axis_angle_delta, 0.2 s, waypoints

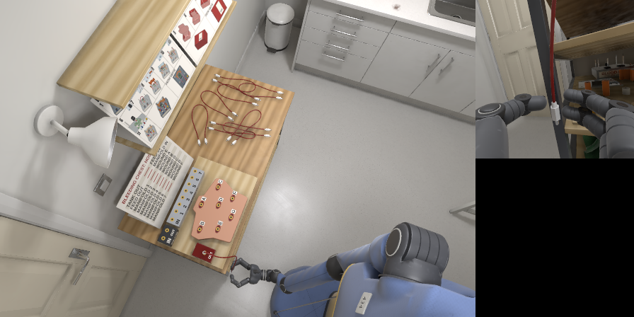R 587 -12 533, 96 27 3, 27 -93 -24, 25, tips 0 -24 159, 15 23 160, -15 23 160. Base. Camera 514 32 2438, 14 -35 -93, -93 -36 0

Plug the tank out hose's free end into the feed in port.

position: -0.1 0.0 -0.2; gripper: 1.5; thumb: 0.0 0.5 0.0; index: 0.0 -0.5 0.0; middle: 0.0 -0.5 0.0
base: 0.0 0.0 0.0
